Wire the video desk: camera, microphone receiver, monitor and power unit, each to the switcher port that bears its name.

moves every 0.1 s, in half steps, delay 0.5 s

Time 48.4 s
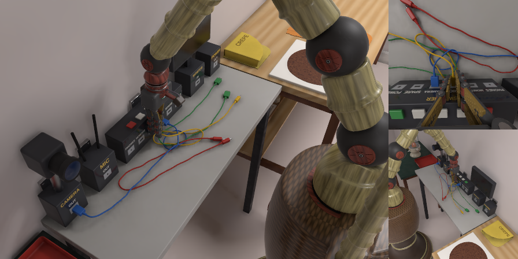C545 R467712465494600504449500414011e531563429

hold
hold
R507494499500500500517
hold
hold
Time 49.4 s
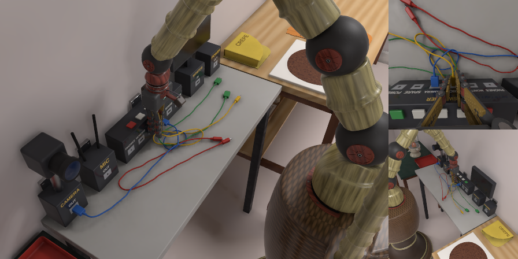C545 R467712465492600504449500414011e532562428

R510484499
R526460494500502500500
R552446509502518501500
R581454539500540500500
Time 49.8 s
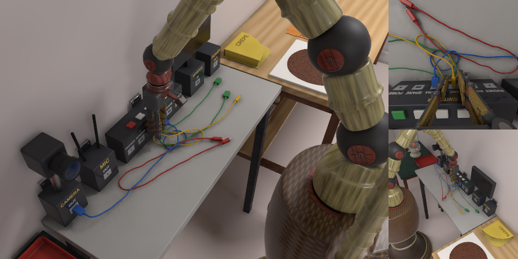C545 R468712464492600505449500414028e532562428

R598472567500558500500
R598488579498568499500
R591496575498570499500
R585498569501570498500
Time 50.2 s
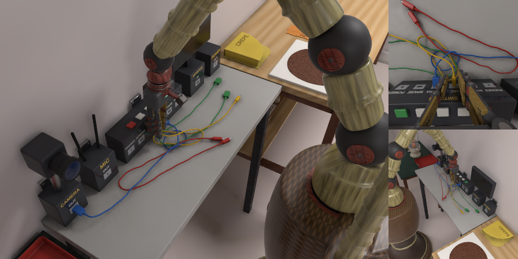C545 R471707464492600505448500414028e537557426

R581500564501570498500
R578502561501572498500
R577502560501572498500
R577504560501570498500
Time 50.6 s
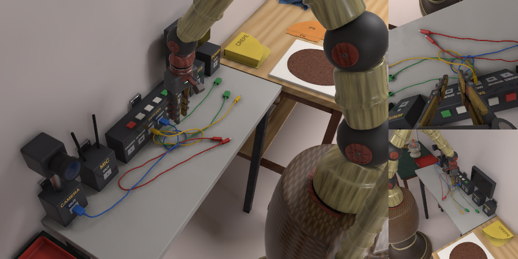C545 R487703475494600507422499437028e546554429

R578506561501570498500
R580508562501570498500
R579512563501562498500
R577520562501550498500
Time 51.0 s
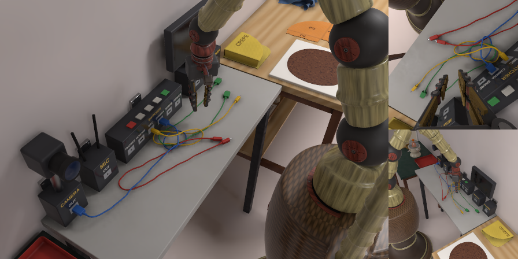C545 R504703489497600508402499482028e553553435

R569522553501534498500
R551520540501520498500
R531512522
R514504508
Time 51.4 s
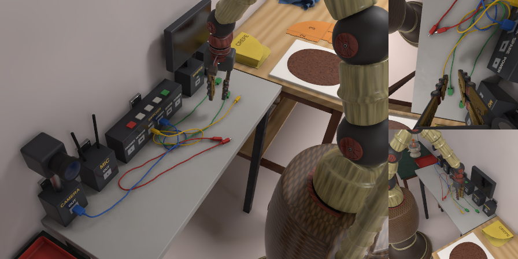C545 R521705503502600508407499536028e559555444

hold
hold
R499498497
R501498498500502500500
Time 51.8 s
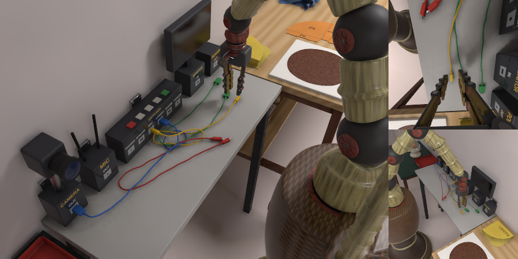C545 R534709513504600506417500555028e563559451

hold
R501496498
hold
hold
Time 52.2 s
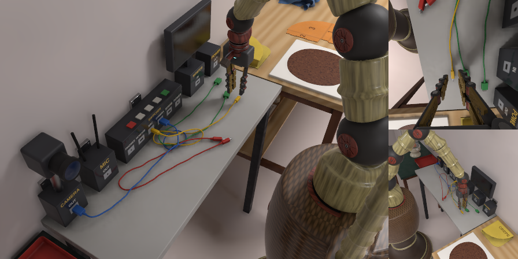C545 R535710514504600507417500555028e563559451

hold
R498496495
R497496494
hold
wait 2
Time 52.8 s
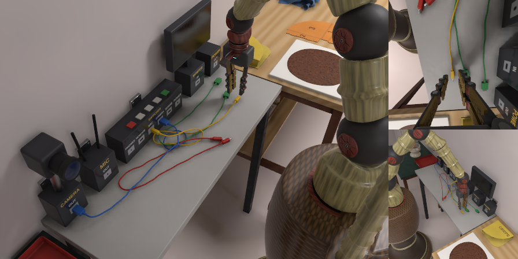C545 R535710514504600507417500556028e563559451

R504516498500496500500
R504534498500494500500
R504544498500494500500
R503538499
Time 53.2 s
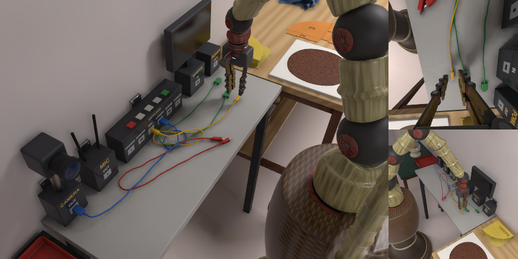C545 R534710513505600507417500556028e562559451

R502528497
R502518497
hold
hold
hold
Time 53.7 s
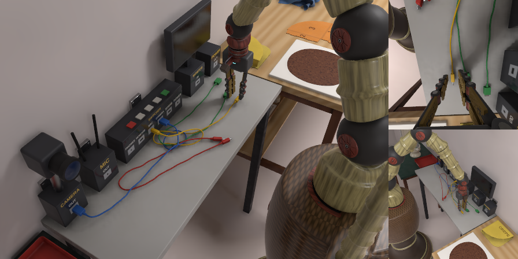C545 R535717514504600507415500553028e560563455

hold
R499498497
hold
hold
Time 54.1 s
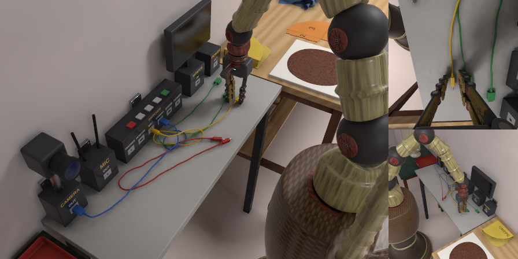C545 R535720514504600507415500553028e560565457

hold
R502496497500500500472
R504496498
hold
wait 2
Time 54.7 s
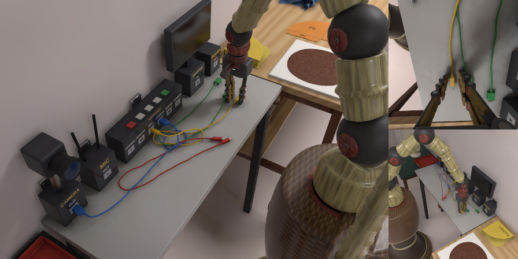C545 R535721513504600507415500553028e560565457

hold
hold
hold
hold
hold
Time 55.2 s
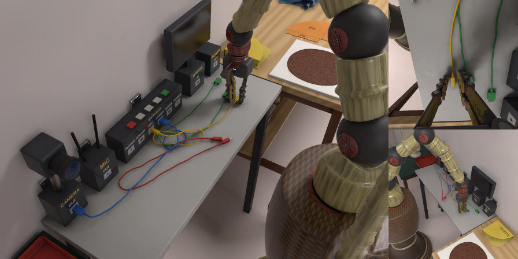C545 R535721514504600507415500553019e560565457

hold
hold
hold
R497466494503498499500
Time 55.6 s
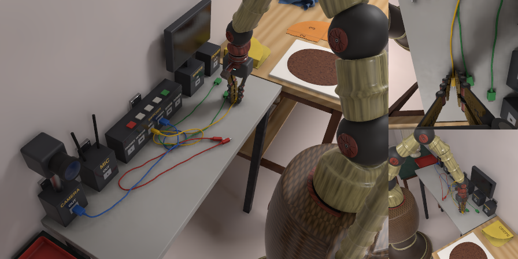C545 R535721513504600507415500553011e560565457

R490436485503494499500
R467420456500480500500
R444432425498466499500
R424446406498456499500
R417456400498452499500
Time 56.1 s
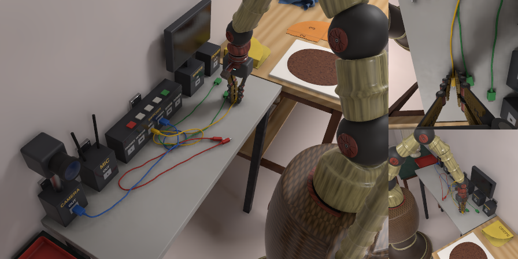C545 R535721513504600507415500553011e560565457

R414464396497450501500
R415470394499448502500
R416478393499448502500
R416486393497448501500
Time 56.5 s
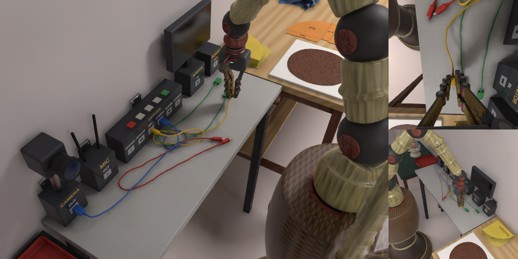C545 R527706503504600509408500538011e560554441

R413494393497448501500
R413502393497448501500
R413508393496448502500
R415512394496448502500
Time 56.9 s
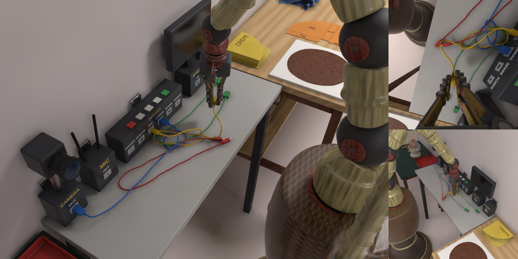C545 R510700482501599510400501504011e556550427

R415514394497448501500
R415516394497450501500
R415520394497452501500
R417524395496456502500
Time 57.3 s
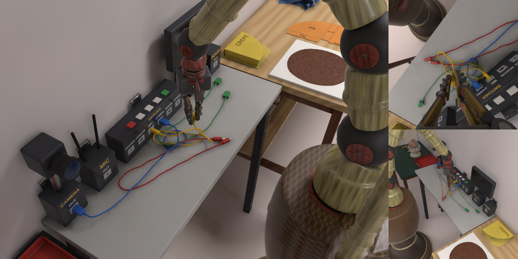C545 R494699463499599510404502473011e551549420

R416528397496460502500
R417530403498466503500
R421530421499472502500
R427528442499480502500
